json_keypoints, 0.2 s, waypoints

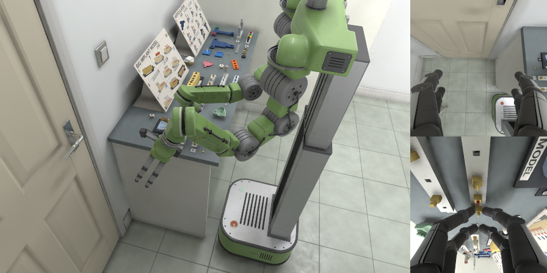R 469 -97 40, 0 -50 -87, 100 0 0, 11, tips 19 -13 147, 18 14 146, -18 8 147, -18 -9 146. L 443 460 298, 46 0 -89, 0 -100 0, 126, tips 18 74 147, 18 -74 147, -18 -74 147, -18 74 147. Base. Camera 134 1037 1085, 16 -68 -71, -97 -26 3
{"right": {"points": [468.6, -37.0, 144.2, 453.0, -97.0, 40.3, 484.2, -96.9, 40.2], "thumb": [18.8, -13.1, 146.9], "index": [18.4, 14.2, 146.3], "middle": [-18.4, 7.9, 146.6], "ring": [-18.4, -9.0, 146.5]}, "left": {"points": [387.5, 460.0, 404.6, 442.6, 386.7, 298.3, 443.0, 532.8, 298.0], "thumb": [18.4, 74.0, 146.6], "index": [18.4, -74.1, 146.5], "middle": [-18.4, -74.1, 146.5], "ring": [-18.4, 74.1, 146.5]}, "base": [0.0, 0.0, 0.000]}

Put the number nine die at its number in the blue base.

{"right": {"points": [468.8, -36.9, 143.8, 453.4, -96.9, 39.8, 484.1, -96.8, 39.8], "thumb": [19.0, -12.8, 146.6], "index": [18.4, 13.0, 146.2], "middle": [-18.4, 4.7, 146.6], "ring": [-18.4, -5.2, 146.5]}, "left": {"points": [387.9, 460.5, 404.6, 443.0, 387.1, 298.2, 443.4, 533.2, 297.9]}, "base": [-0.4, -0.2, 0.000]}
